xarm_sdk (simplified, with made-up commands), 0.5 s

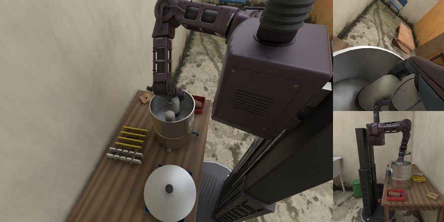R 344 -124 225, 0 0 -100, -6 -100 0, 41, tips 12 13 105, 18 66 105, 3 66 105, -10 59 103, -23 61 92. Base. Camera 70 342 810, 37 -52 -77, -87 -49 -8
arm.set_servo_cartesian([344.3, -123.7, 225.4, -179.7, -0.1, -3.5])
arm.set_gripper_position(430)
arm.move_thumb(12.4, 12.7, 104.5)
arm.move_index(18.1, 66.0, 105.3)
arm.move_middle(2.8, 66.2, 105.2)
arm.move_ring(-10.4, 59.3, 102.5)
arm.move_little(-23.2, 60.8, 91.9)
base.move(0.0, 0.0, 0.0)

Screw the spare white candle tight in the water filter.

arm.set_servo_cartesian([342.9, -126.6, 225.0, -179.8, 0.0, -68.5])
arm.set_gripper_position(279)
arm.move_thumb(14.6, 28.8, 102.0)
arm.move_index(16.9, 55.5, 104.4)
arm.move_middle(3.7, 59.6, 104.2)
arm.move_ring(-10.3, 58.7, 102.5)
arm.move_little(-23.1, 60.6, 91.9)
base.move(0.1, 0.0, 0.0)
